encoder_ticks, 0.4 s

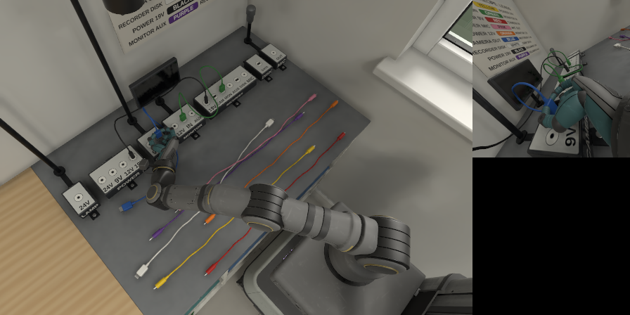R joints -31 77 -1 51 86 -70 32, 695 145 860, 98 -7 -16, -7 -100 0, 7, tips 17 25 91, 16 52 93, 6 38 53. Torso joints 494. Base. Camera 213 326 1655, 29 -34 -90, -69 -72 5
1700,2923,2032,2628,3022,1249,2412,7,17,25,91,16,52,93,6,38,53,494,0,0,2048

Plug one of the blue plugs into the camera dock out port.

1702,2940,2040,2617,3028,1258,2399,0,17,48,77,20,29,76,6,38,53,493,0,0,2048
